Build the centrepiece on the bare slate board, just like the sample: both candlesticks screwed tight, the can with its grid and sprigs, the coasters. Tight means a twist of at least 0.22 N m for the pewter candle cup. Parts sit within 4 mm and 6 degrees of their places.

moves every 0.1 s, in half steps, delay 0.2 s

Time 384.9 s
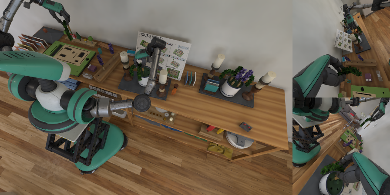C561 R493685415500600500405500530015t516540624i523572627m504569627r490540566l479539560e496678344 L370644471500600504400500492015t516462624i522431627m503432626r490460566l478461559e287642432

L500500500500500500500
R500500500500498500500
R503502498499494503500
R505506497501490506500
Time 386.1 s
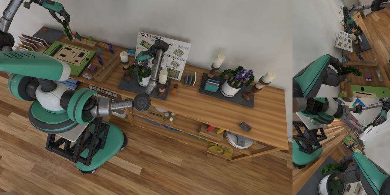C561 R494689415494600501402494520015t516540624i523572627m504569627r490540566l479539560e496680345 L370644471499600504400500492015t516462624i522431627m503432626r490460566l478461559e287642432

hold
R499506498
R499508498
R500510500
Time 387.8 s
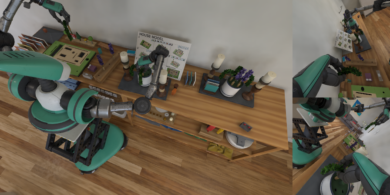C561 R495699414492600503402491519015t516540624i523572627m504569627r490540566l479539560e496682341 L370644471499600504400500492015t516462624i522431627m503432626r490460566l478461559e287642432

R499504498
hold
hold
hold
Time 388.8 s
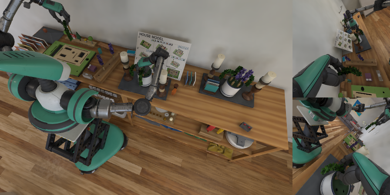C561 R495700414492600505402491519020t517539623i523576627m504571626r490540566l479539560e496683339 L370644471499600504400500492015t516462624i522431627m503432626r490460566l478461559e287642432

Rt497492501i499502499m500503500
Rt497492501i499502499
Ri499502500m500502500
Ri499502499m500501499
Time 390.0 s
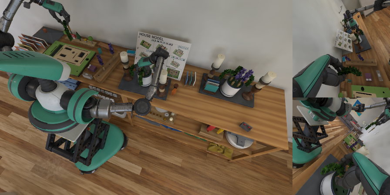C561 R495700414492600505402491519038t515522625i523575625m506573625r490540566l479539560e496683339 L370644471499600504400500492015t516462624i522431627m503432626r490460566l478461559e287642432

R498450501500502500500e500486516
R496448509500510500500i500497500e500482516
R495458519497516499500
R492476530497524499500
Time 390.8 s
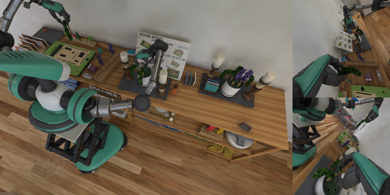C561 R493688420493600504407492535036t515521625i524572626m506572625r490540566l479539560e496679344 L370644471499600504400500492015t516462624i522431627m503432626r490460566l478461559e287642432

R489506545497538499500
R489506545497538499500
R489506545497538502500
R489506545497538502500
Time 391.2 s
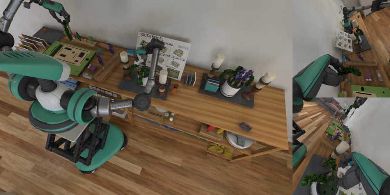C561 R491689429495600502420494560036t515521625i524572626m506572625r490540566l479539560e495680346 L370644471499600504400500492015t516462624i522431627m503432626r490460566l478461559e287642432

R489506545497538502500
R489506545497538502500e499494510
R491506544497538502500
R492506546498538501500
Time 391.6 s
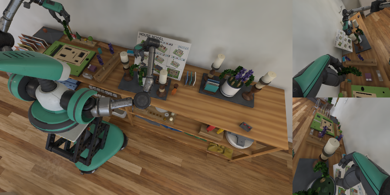C561 R489691439494600500439496579036t515521625i524572626m506572625r490540566l479539560e495680349 L370644471499600504400500492015t516462624i522431627m503432626r490460566l478461559e287642432

R490506547498538501500
R489506545497538502500
R488506544497538504500
R490504540497534504500
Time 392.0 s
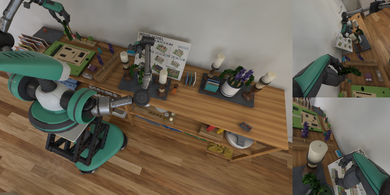C561 R487692449492600499463498593036t515521625i524572626m506572625r490540566l479539560e495679352 L370644471499600504400500492015t516462624i522431627m503432626r490460566l478461559e287642432

R493504536499530503500
R494504526498522501500
R495502516500516500500
R498500508500508500500
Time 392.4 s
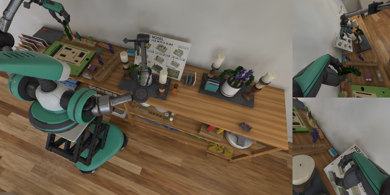C561 R485693457490599499488500599036t515521625i524572626m506572625r490540566l479539560e493679357 L370644471499600504400500492015t516462624i522431627m503432626r490460566l478461559e287642432

hold
hold
hold
hold
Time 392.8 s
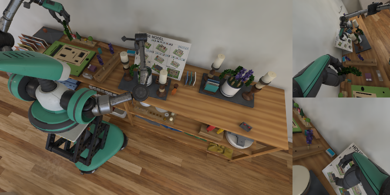C561 R485694460490599499495500600036t515521625i524572626m506572625r490540566l479539560e493679359 L370644471499600504400500492015t516462624i522431627m503432626r490460566l478461559e287642432

hold
R499500498
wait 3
Rt500499500i500502500m500499500
Rt500492501i499510502m499492496
Rt500483501i496520501m499478479
Rt500473499i494526499m500472459
Rt501478498i495522497m501481459
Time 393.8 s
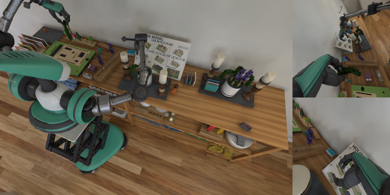C561 R485694460490599499495500600041t515517625i523579627m506567623r490540566l479539560e493679359 L370644471499600504400500492015t516462624i522431627m503432626r490460566l478461559e287642432

Rt501486498i495513497m501493475
Rt500492498i497506498m501500488
Rt500495499
hold
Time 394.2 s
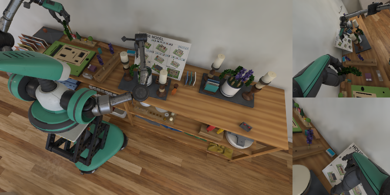C561 R485694460490599499495500600067t515492624i516604624m506543579r490540566l479539560e493679359 L370644471499600504400500492015t516462624i522431627m503432626r490460566l478461559e287642432

Rm500500499 B500498500
B501493500
B501484500
B502474500
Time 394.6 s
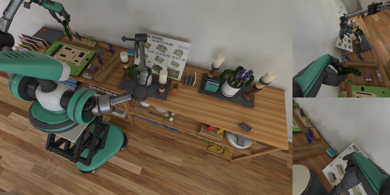C561 R485694459490599499495500600072t515488623i515606624m506543575r490540566l479539560e493679359 L370644471499600504400500492015t516462624i522431627m503432626r490460566l478461559e288642432

B503464500
B504456499
B504449499
B504443500
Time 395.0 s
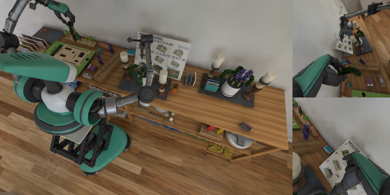C561 R496694456490599499495500600072t515488623i515606624m506543575r490540566l479539560e503679356 L381644468500600504400500492015t516462624i522431627m503432626r490460566l478461559e297642430

B505439500
B505435499
B506433499
B506431500
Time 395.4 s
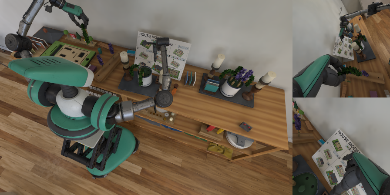C561 R519694449490599499495500600072t515488623i515606624m506543575r490540566l479539560e525679349 L405644461499600504400500492015t516462624i522431627m503432626r490460566l478461559e319642423

B506431500
B505433499
B505437499
B505441499
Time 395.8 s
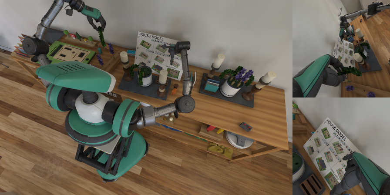C561 R548694440490599499495500600072t515488623i515606624m506543575r490540566l479539560e552679340 L433644453499600504400500492015t516462624i522431627m503432626r490460566l478461559e347642415

B504446500
B504453500
B503461500
B503469499
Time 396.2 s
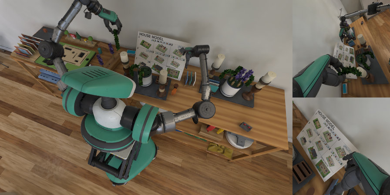C561 R571694433489599499495500600072t515488623i515606624m506543575r490540566l479539560e576679333 L456644445499600504400499492015t516462624i522431627m503432626r490460566l478461559e371642408

B502478499
B501488500
hold
hold
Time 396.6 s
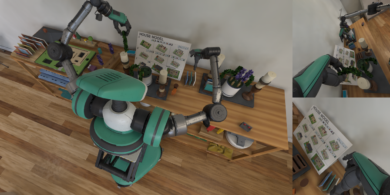C561 R583694429489599500495500600072t515488623i515606624m506543575r490540566l479539560e589679329 L468644442499600505400499492015t516462624i522431627m503432626r490460566l478461559e384642404

hold
hold
hold
hold
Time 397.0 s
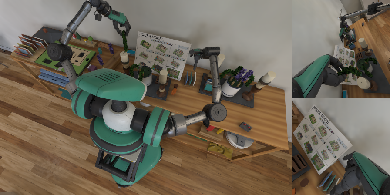C561 R582694429490599499495500600072t515488623i515606624m506543575r490540566l479539560e590679328 L467644442500600504400500492015t516462624i522431627m503432626r490460566l478461559e385642403

hold
hold
hold
hold
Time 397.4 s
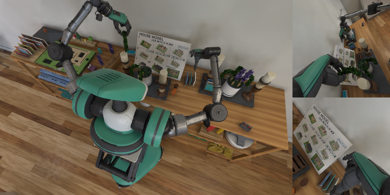C561 R582694429490599499495500600072t515488623i515606624m506543575r490540566l479539560e590679328 L468644442499600504400500492015t516462624i522431627m503432626r490460566l478461559e385642403

L509506495500496500500
L516514491500490500500
L531526485500482500500
L543534478497474499500
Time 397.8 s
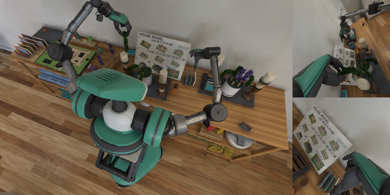C561 R582694429490599499495500600072t515488623i515606624m506543575r490540566l479539560e590679328 L469645441499600504400500490015t516462624i522431627m503432626r490460566l478461559e385642403

L553544472497468499500
L561550470499464498500e503488494
L563554469499464498500e511480491
L562552467497464499500e520478495
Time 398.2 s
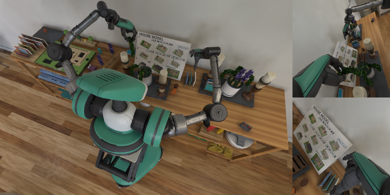C561 R582694429490599499495500600072t515488623i515606624m506543575r490540566l479539560e590679328 L478653437498600503404499471015t516462624i522431627m503432626r490460566l478461559e384642403

L563552469497462499500e529488507
L563552469499462498500e537486509
L563554469499462498500
L563552469499462498500
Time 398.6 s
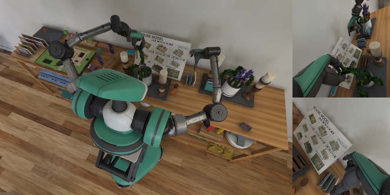C561 R582694429490599499495500600072t515488623i515606624m506543575r490540566l479539560e590679328 L491664430498600502415499447015t516462624i522431627m503432626r490460566l478461559e389638403

L561554470498464497500
L555554471498466497500
L543552478499472498500e553478493
L532548484500480500500e543484494
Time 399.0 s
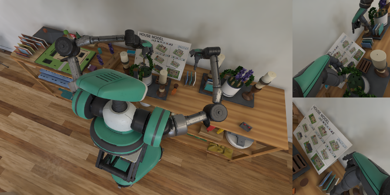C561 R582694429490599499495500600072t515488623i515606624m506543575r490540566l479539560e590679328 L504675424499600500432500426015t516462624i522431627m503432626r490460566l478461559e400633403

L517536490e525494500
L507524496499496498500
L499512498
hold
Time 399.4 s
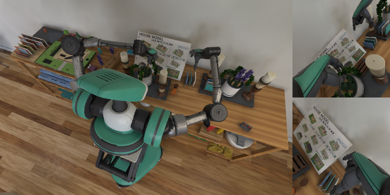C561 R582694429490599500495500600072t515488623i515606624m506543575r490540566l479539560e590679328 L510684421499600500442500419015t516462624i522431627m503432626r490460566l478461559e409630402

L500500500
hold
hold
hold
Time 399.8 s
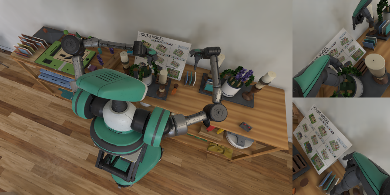C561 R582694429490599499495500600072t515488623i515606624m506543575r490540566l479539560e590679328 L510686421500600500442500419015t516462624i522431627m503432626r490460566l478461559e409630403

L498502497502506499500
L497508495503510501500
L497514495503514501500
L497516495502514499500
L498514497
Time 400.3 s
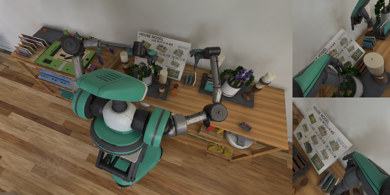C561 R582694429490599499495500600072t515488623i515606624m506543575r490540566l479539560e590679328 L510687420500600501439501421015t516462624i522431627m503432626r490460566l478461559e408631403

L499510498
hold
hold
hold
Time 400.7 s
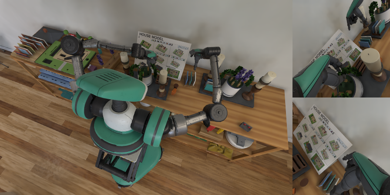C561 R582694429490599499495500600072t515488623i515606624m506543575r490540566l479539560e590679328 L509689420500600501434501425015t516462624i522431627m503432626r490460566l478461559e407632404

L500500500
L500502500
L500508500
L499510498
L499510498
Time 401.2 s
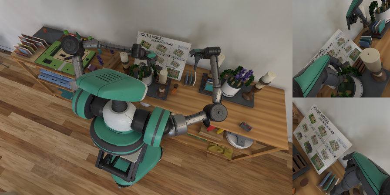C561 R582694429490599499495500600072t515488623i515606624m506543575r490540566l479539560e590679328 L509690420500600501434501425015t516462624i522431627m503432626r490460566l478461559e407633405

L500506500
hold
hold
hold
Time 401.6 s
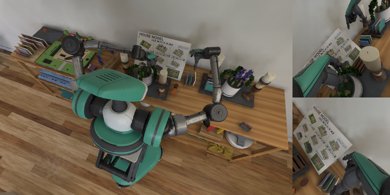C561 R582694429490599499495500600072t515488623i515606624m506543575r490540566l479539560e590679328 L509692420500600501434501425015t516462624i522431627m503432626r490460566l478461559e407633405

hold
L499506498502502499500
L500516496503502501500
L500526496504500500500e506498499
L500532496505500502500e510496497
L502530495e511496499
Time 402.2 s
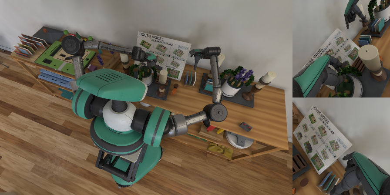C561 R582694429490599499495500600072t515488623i515606624m506543575r490540566l479539560e590679328 L509694419500600503434502425015t516462624i522431627m503432626r490460566l478461559e407633405

L502524495504502503500
L503516496504500503500
L501510497
L502504499
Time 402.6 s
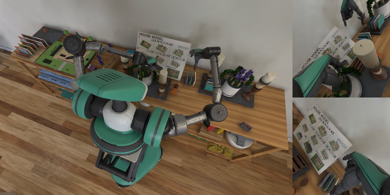C561 R582694429490599500495500600072t515488623i515606624m506543575r490540566l479539560e590679328 L510700419499600506433504426015t516462624i522431627m503432626r490460566l478461559e409633405

hold
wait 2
Lt500502499i500497500m500498499
Lt501502499i499497500
Lt502502499
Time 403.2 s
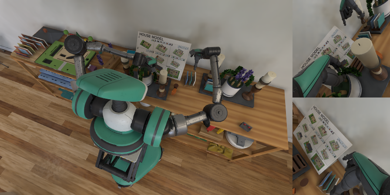C561 R582694429490599499495500600072t515488623i515606624m506543575r490540566l479539560e590679328 L510701418499600506433504425015t516462624i522431627m503432626r490460566l478461559e410633405

Lt501504500i500497500m500497500
Lt499506501i501497500m500496501
Lt497506501
Lt497506501i500498500m501497500
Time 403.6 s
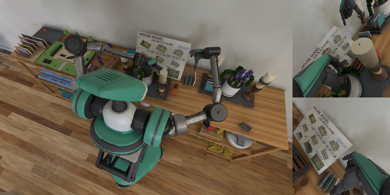C561 R582694429490599499495500600072t515488623i515606624m506543575r490540566l479539560e590679328 L510701418499600506433504425022t517465623i521427627m503429626r490460566l478461559e410633405

Lt498505500i499498499
Lt498504500m501498500
Lt499503500i499498500m500498500
Li500498500
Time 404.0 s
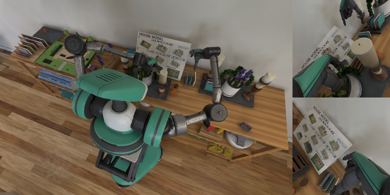C561 R582694429490599499495500600072t515488623i515606624m506543575r490540566l479539560e590679328 L510701418499600506433504425032t514472624i521424626m504426626r490460566l478461559e410633405

hold
Lt502506500i503504499m502502499
Lt502509500i503502499m503500499
L499496498
L499488498i500499500
L498478501t500501500m500499500
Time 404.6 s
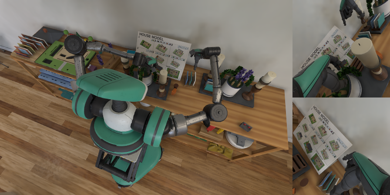C561 R582694429490599499495500600072t515488623i515606624m506543575r490540566l479539560e590679328 L510701418499600506433504425039t515479624i523425625m506425625r490460566l478461559e410633405

L497460502
L494444506
L482440517
L465444536e459502493
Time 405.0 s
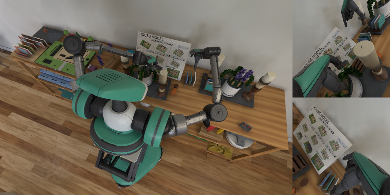C561 R582694429490599499495500600072t515488623i515606624m506543575r490540566l479539560e590679328 L510697419499600507433504425044t515483624i523424625m507424625r490460566l478461559e409632405

L446452556498500501500e444512495
L434462570e436522500
L426470576497500499500e435532502
L425470579e438532500
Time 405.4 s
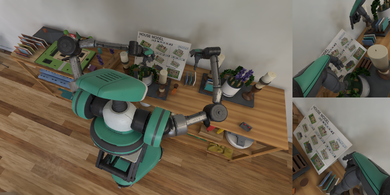C561 R582694429490599500495500600072t515488623i515606624m506543575r490540566l479539560e590679328 L503685426499600506433504425044t515483624i523424625m506424625r490460566l478461559e401633403

L423472580e446532498
L423470580498500501500e454528496
L422474578e459528496
L420480575497500499500e461530497
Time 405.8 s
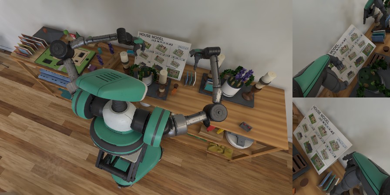C561 R582694429490599500495500600072t515488623i515606624m506543575r490540566l479539560e590679328 L488679442499600505433503425044t515483624i523424625m506424625r490460566l478461559e388639403

L414490571e460532495
L409498567e461532492
L406506562500500500500e463532491
L405510560e465532490
